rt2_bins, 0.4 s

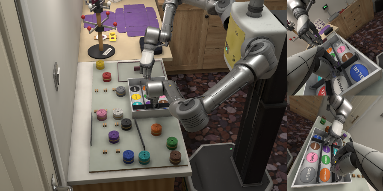R 505 -179 106, 0 0 -100, 41 91 -1, 4, tips 17 41 134, 26 60 135, 7 61 135, -11 44 71. L 495 -13 40, 0 -7 -100, 2 100 -7, 0, tips 17 -43 134, 26 -58 135, 7 -57 135, -11 -46 60. Base. Camera 698 1384 1217, -8 -78 -62, -99 10 0

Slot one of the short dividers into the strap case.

0 128 128 129 128 128 128 210 127 124 128 128 132 128 128 133 128 128 128 128 129 128 130 128 128 128 254 129 139 132 129 122 130 128 122 131 128 128 128 128 128 128
